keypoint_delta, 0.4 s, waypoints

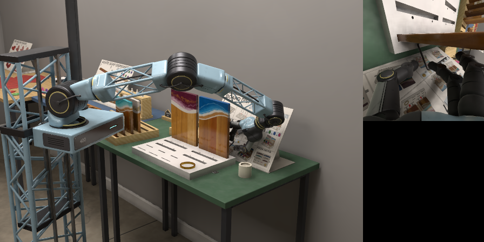R 246 723 2038, -52 66 55, -36 -75 56, 23, tips 0 -25 175, 30 87 178, 0 22 178, -30 86 178. Base. Camera 812, 0 29 96, 100 0 0

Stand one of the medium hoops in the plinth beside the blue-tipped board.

R468535524499498502502504497t500500500i500500500m500500500r500499500 B500500500
